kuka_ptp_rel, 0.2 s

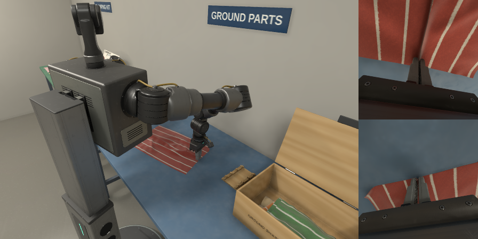R joints 81 24 -122 102 -56 -15 76, 441 -195 14, 0 0 -100, -100 0 0, 5. L joints 82 26 -124 104 -54 -16 -105, 439 214 14, 1 0 -100, -100 0 -1, 2. Torso joints 865. Base. Camera -370 -711 803, 68 54 -49, 62 -79 -1

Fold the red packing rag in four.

R: PTP_REL {A1 1.67, A2 0.49, A3 0.72, A4 2.36, A5 -1.54, A6 0.37, A7 1.72}
R: GRIP(6.9)
L: PTP_REL {A1 1.80, A2 0.54, A3 0.56, A4 2.25, A5 -1.45, A6 0.47, A7 1.56}
L: GRIP(0.0)
